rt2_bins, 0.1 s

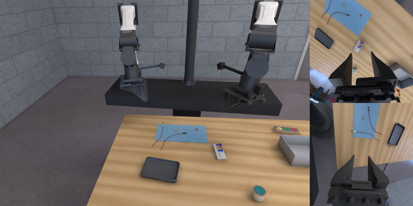R 314 -175 131, 33 18 -93, 93 7 35, 40. L 395 143 161, 14 -19 -97, -66 71 -23, 55. Camera 1057 -3 535, -86 -16 -49, -17 99 -2

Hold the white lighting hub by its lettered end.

0 136 142 126 121 132 146 119 136 123 125 138 126 109 68
